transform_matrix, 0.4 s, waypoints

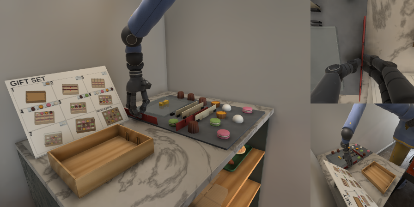R 219 -987 902, 1 0 -100, 83 56 0, 0, tips 0 -13 177, 15 10 179, -15 10 179. Base. Camera 308 -107 1225, -18 -94 -30, -98 21 -6
matrix: -0.558 0.830 0.007 0.219 0.830 0.558 -0.001 -0.987 -0.005 0.005 -1.000 0.902; gripper: 0.000; thumb: 0.000 -0.013 0.177; index: 0.015 0.010 0.179; middle: -0.015 0.010 0.179
base: 0.000 0.000 0.000

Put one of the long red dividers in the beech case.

matrix: -0.558 0.830 0.006 0.220 0.830 0.558 -0.001 -0.987 -0.004 0.005 -1.000 0.908; thumb: 0.000 0.011 0.164; index: 0.015 -0.009 0.169; middle: -0.015 -0.009 0.169
